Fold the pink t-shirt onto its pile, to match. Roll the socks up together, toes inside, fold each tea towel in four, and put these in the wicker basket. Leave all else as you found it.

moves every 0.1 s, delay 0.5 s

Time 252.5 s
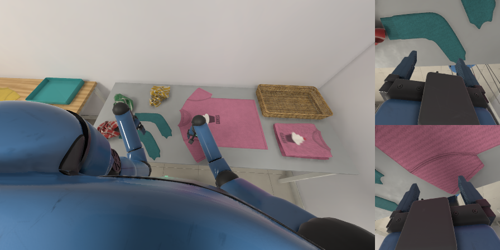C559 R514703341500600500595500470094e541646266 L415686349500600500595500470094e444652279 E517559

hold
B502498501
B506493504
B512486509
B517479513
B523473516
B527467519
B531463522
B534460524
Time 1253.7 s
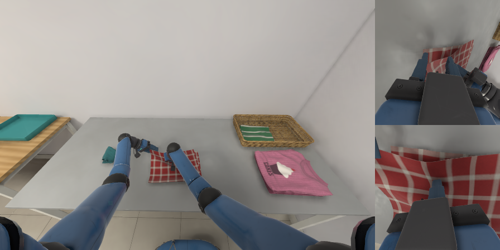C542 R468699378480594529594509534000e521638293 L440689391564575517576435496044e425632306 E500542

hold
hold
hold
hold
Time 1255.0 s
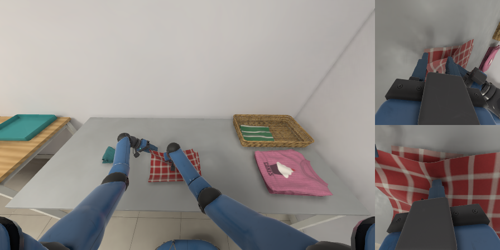C542 R467699378480594529594509534000e521638293 L439689391564575517576435496044e425631307 E500542

hold
hold
hold
hold
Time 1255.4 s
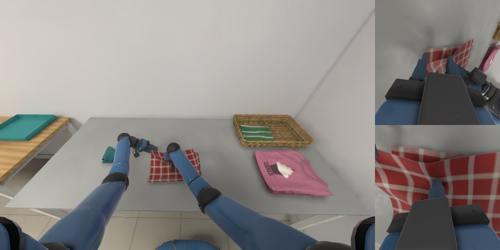C542 R467699378480594529594509534000e521638293 L439689391564575517576435496044e425631307 E500542

hold
hold
hold
hold
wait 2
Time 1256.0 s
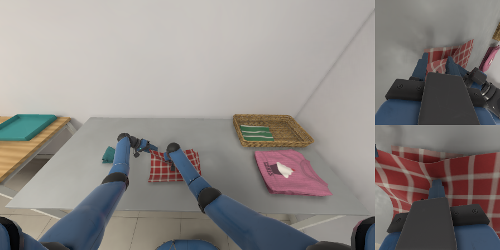C542 R467699378480594529594509534000e521638293 L439689391564575517576435496044e425631307 E500542

hold
hold
hold
hold
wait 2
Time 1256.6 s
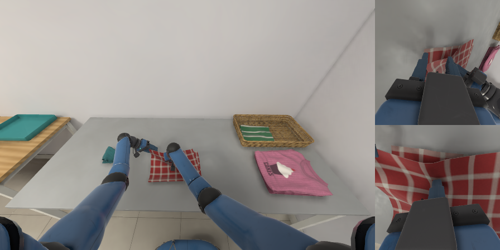C542 R467699378480594529594509534000e521638293 L439689391564575517576435496044e425631307 E500542

hold
hold
hold
hold
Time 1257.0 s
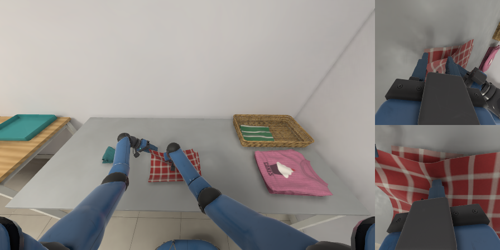C542 R467699378480594529594509534000e521638293 L439689391564575517576435496044e425631307 E500542

hold
hold
hold
hold
